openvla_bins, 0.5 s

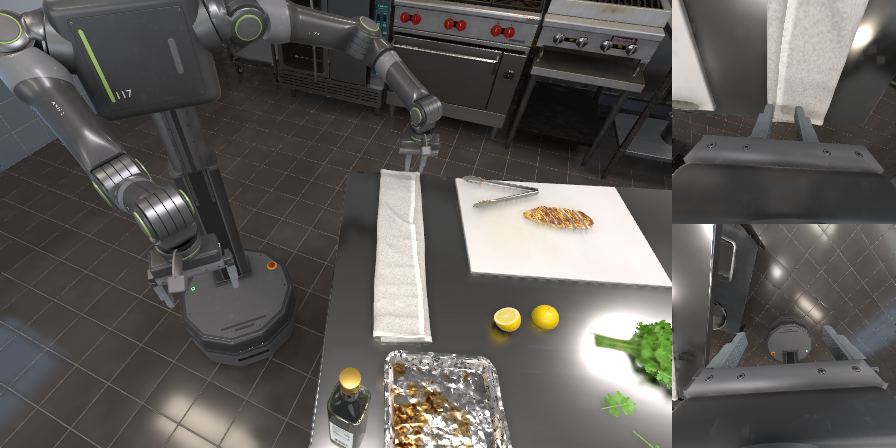R -252 125 715, 1 68 73, -94 26 -23, 110. L 242 -174 1167, 1 60 80, -99 -8 8, 30. Camera 834, -1 -68 -73

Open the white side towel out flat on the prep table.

128 128 128 128 128 128 255 132 116 143 135 129 125 70
